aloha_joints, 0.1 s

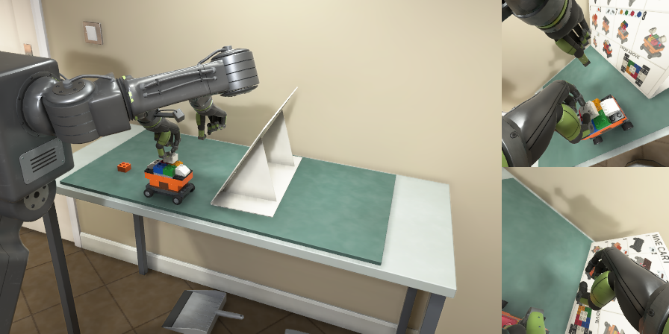R joints 104 46 -120 99 59 -50 70, 570 -231 162, 0 -1 -100, 100 -2 0, 11, tips 18 28 107, 18 65 108, 6 43 74, -10 40 66, -22 39 60. L joints 71 -11 -86 84 34 -96 90, 440 -170 142, 0 0 -100, -100 1 0, 7, tips 17 -31 106, 18 -63 107, 7 -45 63, -10 -43 56, -22 -42 50. Torso joints 459. Base. Camera -550 -770 693, 84 29 -45, 35 -94 4
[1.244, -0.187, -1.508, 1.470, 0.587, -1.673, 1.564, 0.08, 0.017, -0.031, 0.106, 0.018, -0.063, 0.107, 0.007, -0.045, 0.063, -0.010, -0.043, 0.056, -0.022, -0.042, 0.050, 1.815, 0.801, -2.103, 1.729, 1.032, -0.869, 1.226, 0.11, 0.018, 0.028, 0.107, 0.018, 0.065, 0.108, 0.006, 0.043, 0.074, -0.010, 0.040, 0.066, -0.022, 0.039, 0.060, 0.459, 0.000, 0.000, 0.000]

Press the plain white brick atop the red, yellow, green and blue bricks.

[1.248, -0.190, -1.511, 1.467, 0.592, -1.668, 1.566, 0.00, 0.018, -0.039, 0.102, 0.019, -0.056, 0.104, 0.007, -0.045, 0.063, -0.011, -0.042, 0.056, -0.022, -0.042, 0.050, 1.818, 0.803, -2.102, 1.731, 1.036, -0.871, 1.223, 0.12, 0.018, 0.028, 0.107, 0.017, 0.065, 0.108, 0.006, 0.043, 0.073, -0.010, 0.040, 0.066, -0.021, 0.039, 0.059, 0.458, 0.000, 0.000, 0.000]
